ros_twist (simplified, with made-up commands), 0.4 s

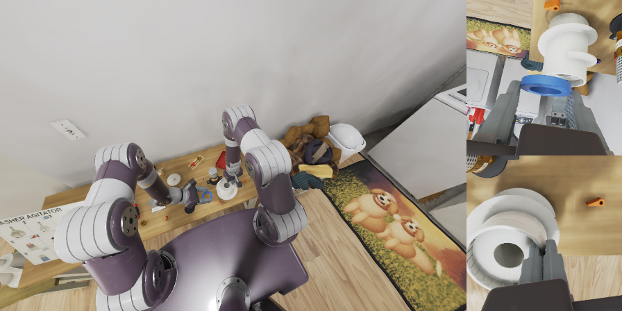R 376 -172 129, 0 0 -100, 15 -99 0, 5. L 324 -11 194, 1 -73 -68, 100 1 1, 52. Base. Camera 10 -27 952, 53 -21 -82, -37 -93 0

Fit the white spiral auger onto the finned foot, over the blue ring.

right_twist: {linear: {x: 0.015, y: 0.004, z: 0.125}, angular: {x: -0.01, y: -0.01, z: -0.02}}
right_gripper: {position: 0.000}
left_twist: {linear: {x: 0.000, y: 0.000, z: 0.000}, angular: {x: 0.00, y: 0.00, z: 0.00}}
left_gripper: {position: 0.043}
cmd_vel: {linear: {x: 0.000, y: 0.000}, angular: {z: 0.000}}
